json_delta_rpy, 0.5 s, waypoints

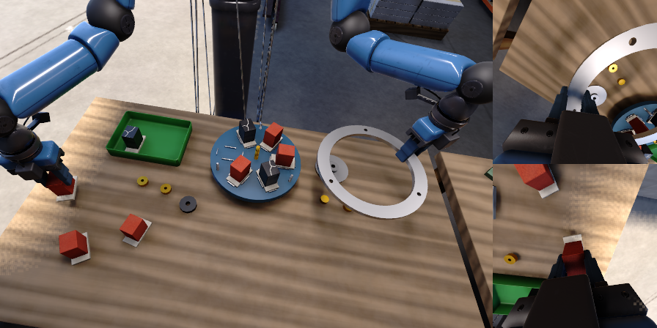R 506 -446 87, 0 0 -100, 15 -99 0, 35. L 478 436 176, 0 0 -100, 33 -94 0, 29. Base. Camera 838 -37 673, -54 9 -83, 4 100 8

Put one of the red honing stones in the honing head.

{"right": {"position": {"x": -38.3, "y": 161.4, "z": 56.2}, "rotation": {"roll": 0.4, "pitch": 0.1, "yaw": 27.4}, "grip": 0.26}, "left": {"position": {"x": -0.6, "y": -0.1, "z": 2.5}, "rotation": {"roll": -1.1, "pitch": -0.4, "yaw": 0.0}, "grip": 0.19}, "base": {"forward": -0.1, "left": -0.1, "turn_left": 0.0}}
